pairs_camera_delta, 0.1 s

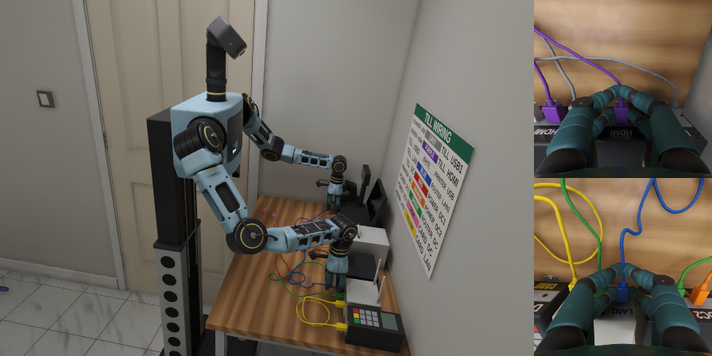R 216 352 1074, -5 91 41, 10 -40 91, 0, tips 19 -4 131, 19 5 131, -19 12 131, -19 -14 130. L 307 139 1556, -7 91 41, 16 -40 90, 0, tips 19 1 131, 19 -8 133, -19 -17 131, -19 13 131. Base. Camera 798, 6 -91 -41

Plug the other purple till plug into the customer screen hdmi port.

R: position x=+7 y=-1 z=-1 rotation rx=+0.0 ry=+0.1 rz=-0.4 thumb thumb_x=+0 thumb_y=+30 thumb_z=-22 index index_x=+0 index_y=-40 index_z=-33 middle middle_x=+0 middle_y=-40 middle_z=-30 ring ring_x=+0 ring_y=+40 ring_z=-29 | L: position x=+9 y=+2 z=-1 rotation rx=-0.1 ry=+0.2 rz=-0.6 thumb thumb_x=+0 thumb_y=-28 thumb_z=-21 index index_x=+0 index_y=+43 index_z=-37 middle middle_x=+0 middle_y=+41 middle_z=-28 ring ring_x=+0 ring_y=-40 ring_z=-30 | base forward=+0 left=+0 turn_left=+0.0
